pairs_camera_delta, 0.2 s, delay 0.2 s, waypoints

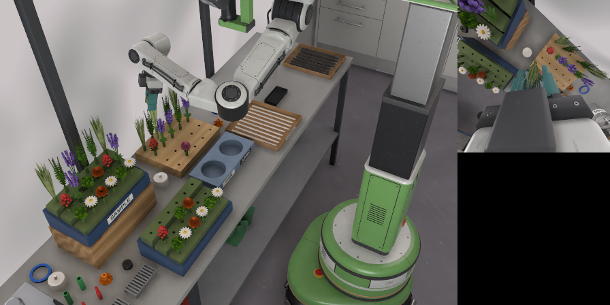R -271 -171 1737, -17 75 64, -30 -66 69, 35. Base. Camera 2192, -5 -71 -70

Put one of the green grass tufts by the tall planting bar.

position x=+0 y=+84 z=-60 rotation rx=-0.3 ry=-1.4 rz=-1.5 grip=-1 | base forward=+0 left=+1 turn_left=+0.0
